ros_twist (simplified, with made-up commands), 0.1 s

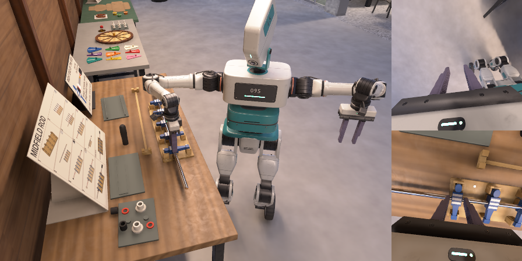R 374 -368 69, 0 0 -100, -90 -44 0, 44. L 340 410 187, 0 0 -100, 0 -100 0, 44. Base. Camera 1477 -24 994, -79 -17 -59, -19 98 -2

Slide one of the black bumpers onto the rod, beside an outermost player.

right_twist: {linear: {x: 0.040, y: -0.002, z: 0.149}, angular: {x: -0.10, y: -0.07, z: 0.09}}
right_gripper: {position: 0.044}
left_twist: {linear: {x: 0.000, y: 0.000, z: 0.000}, angular: {x: 0.00, y: 0.00, z: 0.00}}
left_gripper: {position: 0.044}
cmd_vel: {linear: {x: 0.000, y: 0.000}, angular: {z: 0.00}}
